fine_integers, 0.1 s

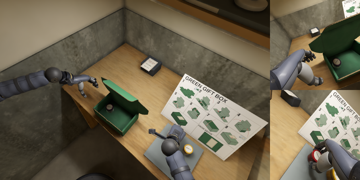R 577 -316 891, 14 -3 -99, 97 -21 14, 39, tips 16 22 124, 21 75 125, 4 78 125, -13 71 122, -27 74 109. L 587 198 994, -8 -34 -94, -97 24 0, 73, tips 15 -3 124, 21 -91 126, 4 -91 125, -13 -91 122, -27 -92 108. Base. Camera 242 -206 1714, 53 20 -83, 40 -92 3
57713,-31571,89145,23602,18949,1356,3935,1624,2233,12400,2136,7546,12530,383,7789,12546,-1267,7067,12158,-2744,7373,10947,58677,19825,99435,17549,-22418,3184,7301,1486,-279,12433,2098,-9073,12561,359,-9088,12517,-1270,-9129,12167,-2743,-9225,10814,0,0,0

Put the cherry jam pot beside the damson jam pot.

57719,-31573,89486,23602,18948,1361,2425,1575,4196,11895,2060,6396,12321,385,6909,12344,-1255,6919,12121,-2748,7353,10947,58675,19831,99432,17548,-22418,3186,7336,1492,-320,12430,2093,-9107,12558,365,-9038,12518,-1277,-9149,12166,-2762,-9277,10822,-1,0,4
